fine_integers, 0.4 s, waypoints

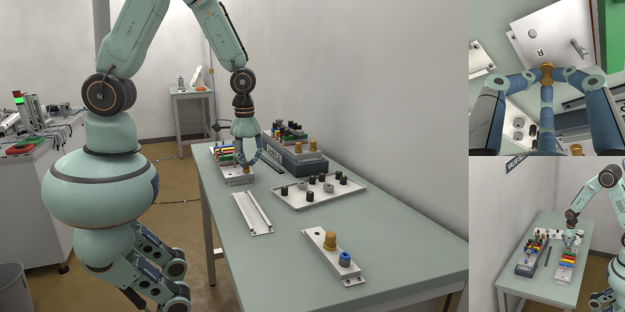R 350 -97 61, 0 0 -100, 77 64 0, 14, tips 0 -15 146, 14 7 146, -13 7 146. Base. Camera 125 -886 390, 22 91 -35, 97 -25 -4
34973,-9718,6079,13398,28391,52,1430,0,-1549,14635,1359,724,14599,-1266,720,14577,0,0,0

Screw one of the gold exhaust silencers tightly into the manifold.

35045,-9636,6160,24428,19700,18,47,0,-221,13980,-243,-135,13721,68,-134,13778,1,-7,1
